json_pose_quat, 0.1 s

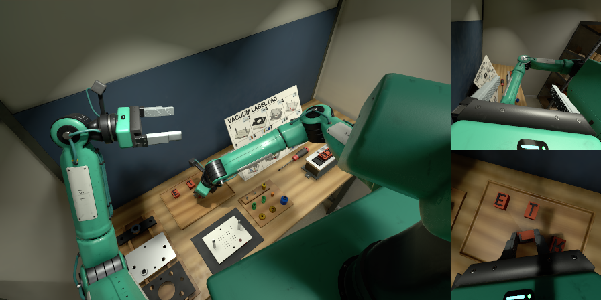R 606 58 881, 35 29 -89, 64 -76 0, 35. L 518 106 1343, -13 -98 -16, -98 11 14, 110. Camera 78 161 1696, 62 -27 -73, -43 -90 -2
{"right": {"position": [0.606, 0.058, 0.881], "rotation": [0.080, -0.913, -0.334, -0.222], "gripper": 0.035}, "left": {"position": [0.518, 0.106, 1.343], "rotation": [0.518, 0.540, -0.536, 0.391], "gripper": 0.110}}

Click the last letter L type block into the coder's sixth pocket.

{"right": {"position": [0.606, 0.055, 0.904], "gripper": 0.020}}
